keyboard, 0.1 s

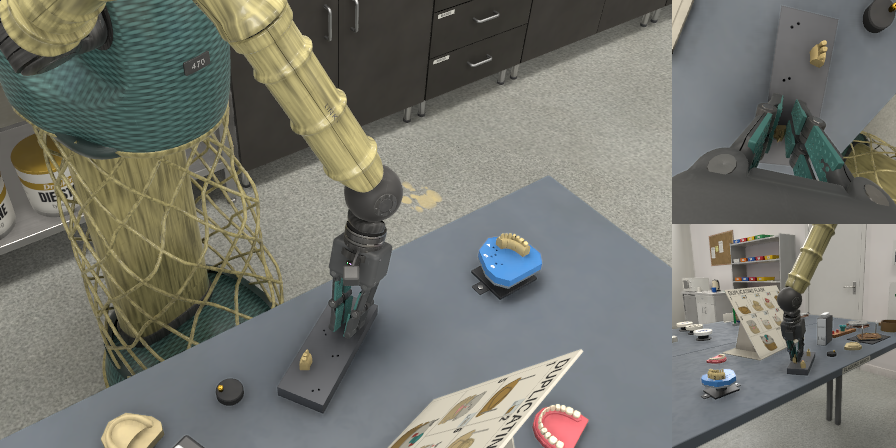R 18 948 763, -16 95 -27, -85 1 53, 15. Base. Camera 1951, 0 69 72, 100 0 0

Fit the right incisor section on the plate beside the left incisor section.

> d1 r12 x6
